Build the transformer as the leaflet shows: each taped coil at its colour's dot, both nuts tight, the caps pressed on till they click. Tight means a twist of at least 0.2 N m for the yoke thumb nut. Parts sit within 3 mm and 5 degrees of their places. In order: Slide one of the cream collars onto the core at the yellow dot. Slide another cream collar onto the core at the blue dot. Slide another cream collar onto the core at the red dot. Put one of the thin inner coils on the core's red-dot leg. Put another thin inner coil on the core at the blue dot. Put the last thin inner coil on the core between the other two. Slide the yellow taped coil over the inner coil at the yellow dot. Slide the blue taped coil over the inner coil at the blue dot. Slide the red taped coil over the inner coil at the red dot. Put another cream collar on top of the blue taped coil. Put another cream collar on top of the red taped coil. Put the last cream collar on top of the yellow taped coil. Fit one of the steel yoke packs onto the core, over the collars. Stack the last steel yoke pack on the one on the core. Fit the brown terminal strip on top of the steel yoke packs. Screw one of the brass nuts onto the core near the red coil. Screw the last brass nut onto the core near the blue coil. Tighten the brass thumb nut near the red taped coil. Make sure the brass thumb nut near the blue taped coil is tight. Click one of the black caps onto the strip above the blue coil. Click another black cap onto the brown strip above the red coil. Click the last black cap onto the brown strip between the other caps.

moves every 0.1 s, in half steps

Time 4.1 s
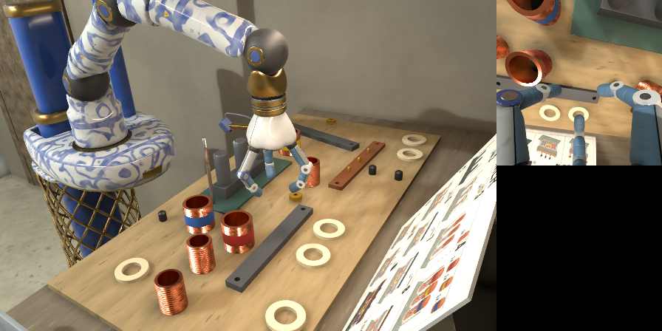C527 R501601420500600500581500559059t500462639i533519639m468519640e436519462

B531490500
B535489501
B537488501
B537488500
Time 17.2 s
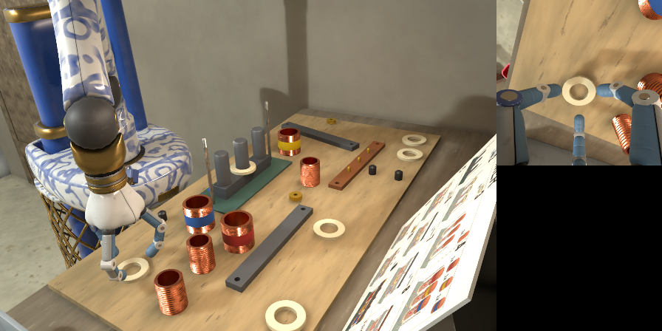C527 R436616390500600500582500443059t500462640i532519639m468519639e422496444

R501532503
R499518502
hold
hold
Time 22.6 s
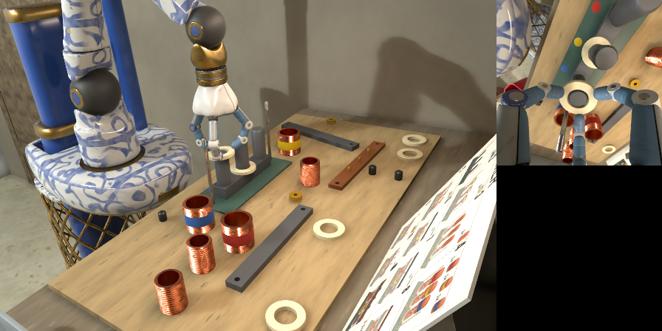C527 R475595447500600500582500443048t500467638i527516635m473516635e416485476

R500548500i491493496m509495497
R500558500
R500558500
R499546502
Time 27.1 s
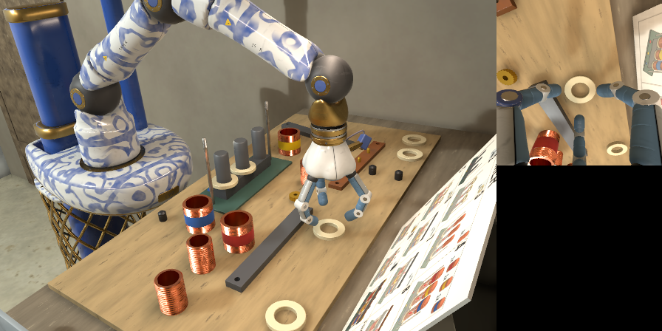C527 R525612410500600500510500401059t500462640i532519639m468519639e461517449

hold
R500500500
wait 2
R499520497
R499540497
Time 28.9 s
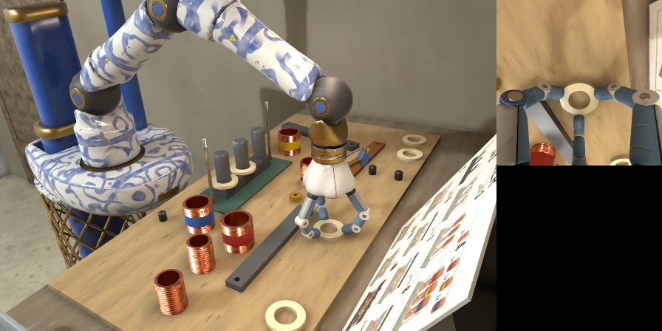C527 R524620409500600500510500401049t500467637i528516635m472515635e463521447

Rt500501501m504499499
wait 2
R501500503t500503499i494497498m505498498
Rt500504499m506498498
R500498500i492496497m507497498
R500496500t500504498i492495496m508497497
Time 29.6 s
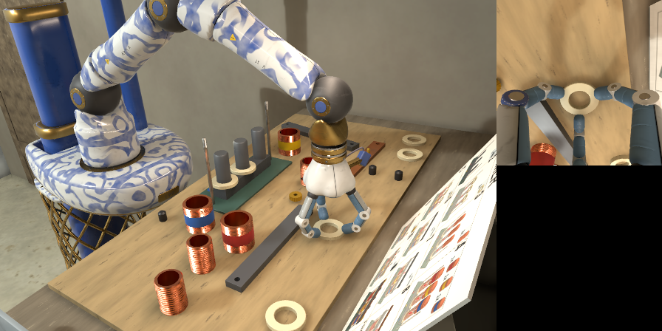C527 R524620410500600500510500401048t500467637i528516635m473516635e463521448

R500488500t500505498i491495496m509496496
R500478500t500506498i490495495m509496496
R497460505500496500500i489495495m510495496
R493436515500490500500t500507497i488494494m510495495
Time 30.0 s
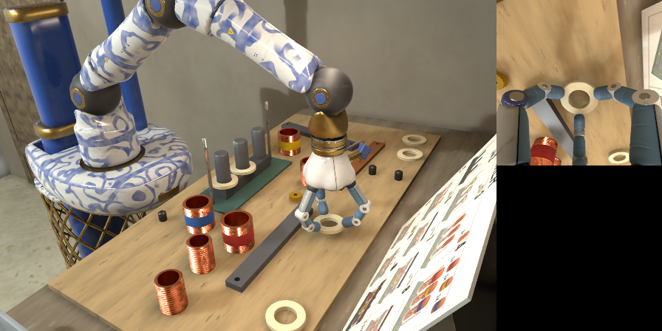C527 R524615410500600500511500401048t500467638i528515635m473516635e462518449

R485422531500482500500i488494495e465450518
R475420550500474500500
R469426566500468500500i488495495
R465436577501468503500
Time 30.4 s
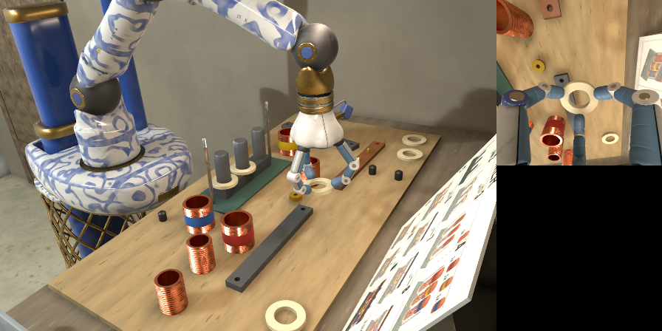C527 R520599420501600499528499404048t500467638i528515635m473516635e453506455

R462444585501466503500
R460452588502466501500
R458458592502468501500
R457464593501468503500
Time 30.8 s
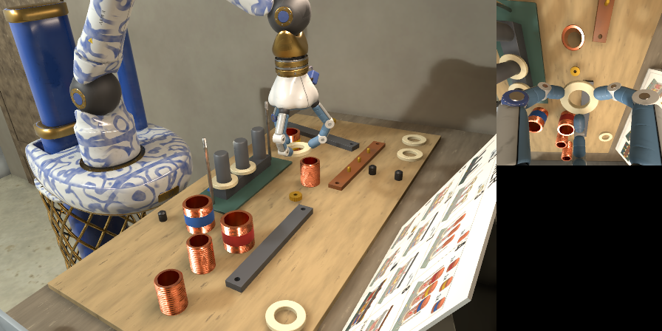C527 R511589438501600499551499414048t500467637i528516635m473516635e441495465

R457472593501468503500
R457478596503468502500
R456484598503466502500
R454490597502466501500
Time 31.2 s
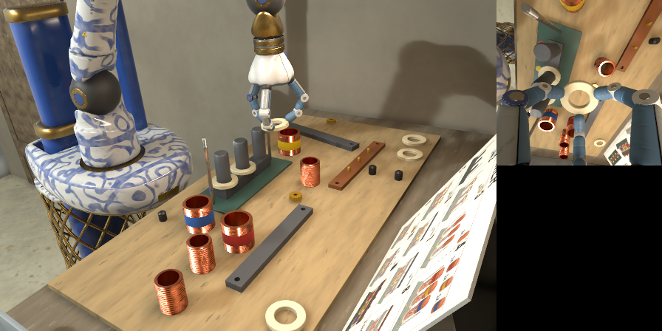C527 R502584458501600499570499429048t500467637i528516635m473516635e430488474

R458500592502470501500
R464514579502474501500
R474526555501482503500
R486536529
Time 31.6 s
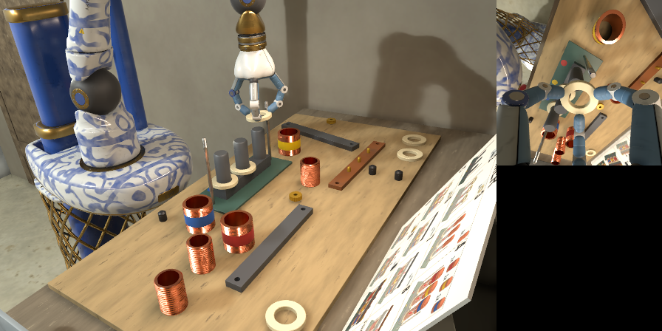C527 R495586475501600499582499443048t500467637i528516635m473516635e423486479

R495532511502498501500
R499518502
R500506500
hold
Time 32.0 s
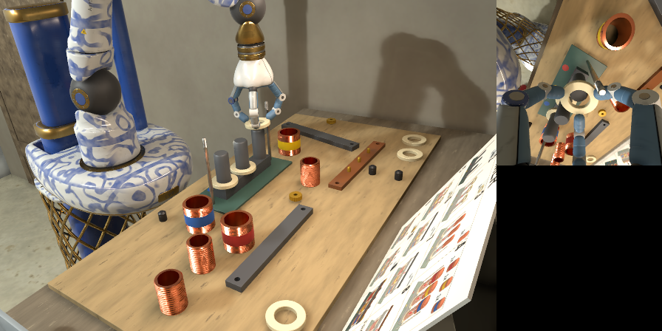C527 R494591476500600500583500444048t500467637i528516635m473516635e425486479

hold
hold
R499506497t500508496i488496495m510496496
R498514496
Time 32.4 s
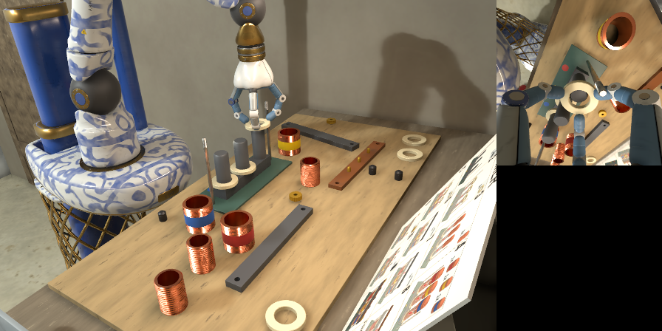C527 R494592476500600500583500444048t500468637i528516635m473516635e425486478

R497520498
R498522499
R500532500
R500546500
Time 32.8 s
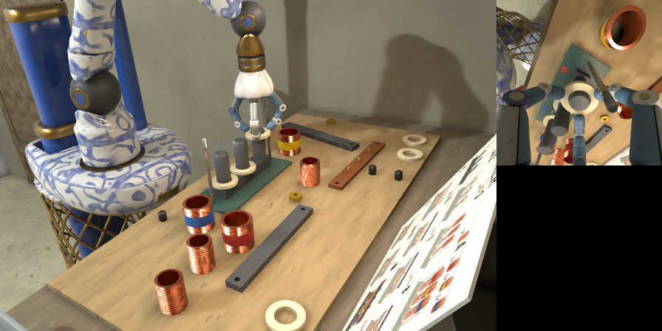C527 R494598476500600500583500444048t500468637i528517635m473516635e428487477

R500558500
R500560500
R500548500
R498534499
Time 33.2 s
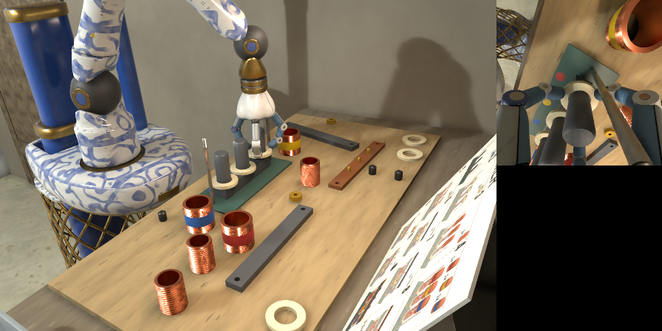C527 R494610475500600500583500444048t500468637i527517635m473516635e436490475

R498516499
R500504500
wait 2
Rt500504498i494497498m506497498
Rt500500499i499500500m501500500
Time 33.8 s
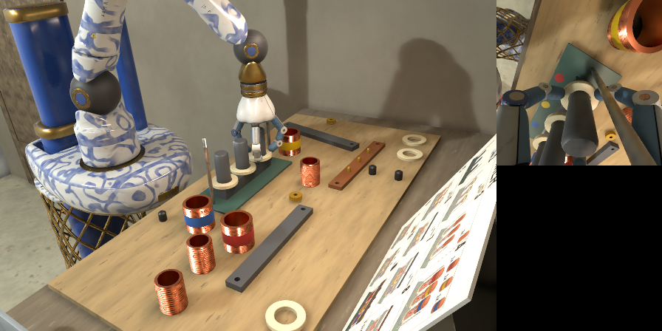C527 R494611475500600500583500444048t500468637i527517635m473516635e437491475

Rt500499501i501500501m499500501
Rt500498502i502501503m498501503
Rt500497504i503501504m497501504
Rt500497503i502501503
hold
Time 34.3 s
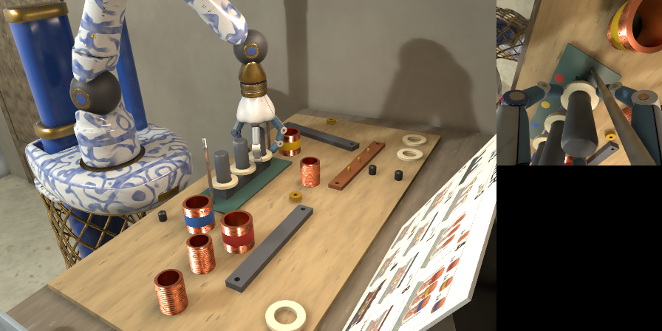C527 R494611475500600500583500444055t500465640i531518639m470518639e437491475

hold
Rt500499499i501500500m499501500
hold
R500486500t500498499i502500500m498501500
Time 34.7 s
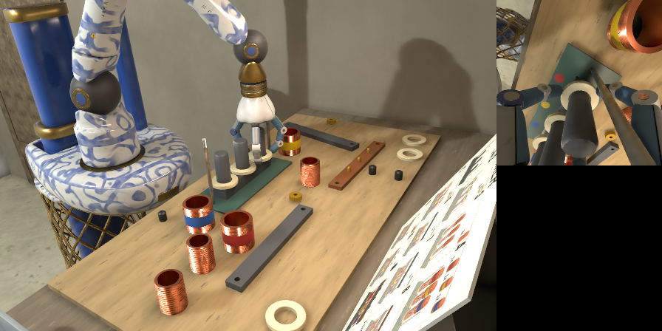C527 R494611475500600500583500444057t500464640i531518639m469518640e437491475

R500464500
R500438500
R500416500
R502404497
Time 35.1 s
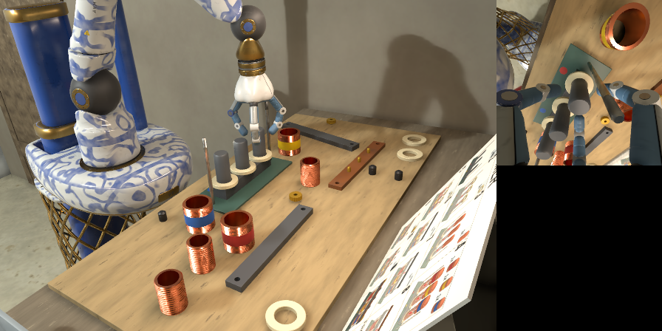C527 R494596475501600500583499444059t500462639i532518639m468519640e429487477

R510400492
R521414485
R534438477
R549468468
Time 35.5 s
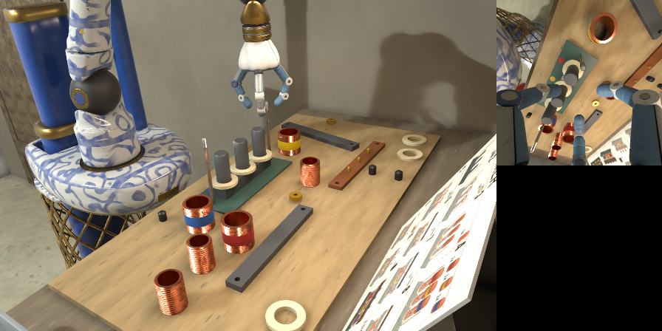C527 R499580472501600500583499444059t500462639i532518639m468519640e424486479

R563492457
R574516452
R576538449
R571558453
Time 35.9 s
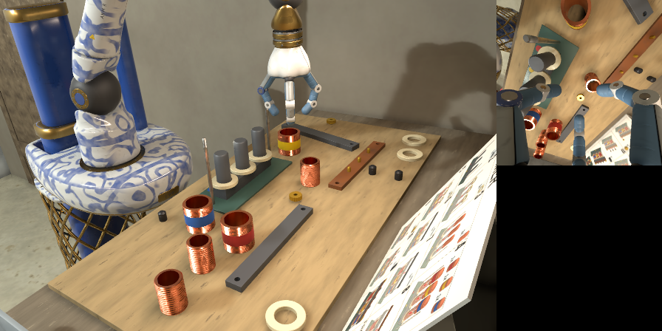C527 R515585462499600500583501444059t500462639i533518639m468519640e438492472

R560572458
R543574470
R522568484
R508548495
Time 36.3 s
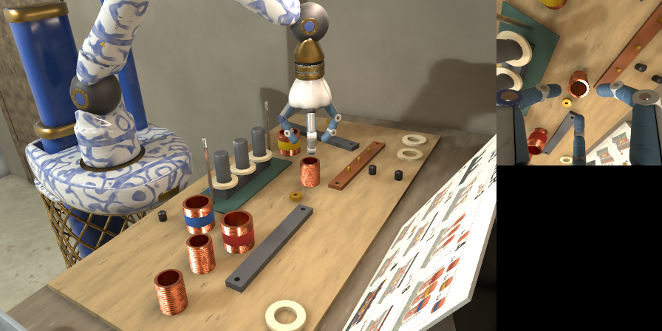C527 R522598456499600500583501444059t500462639i533518639m468519640e450500466

R500524500
hold
hold
R500500500
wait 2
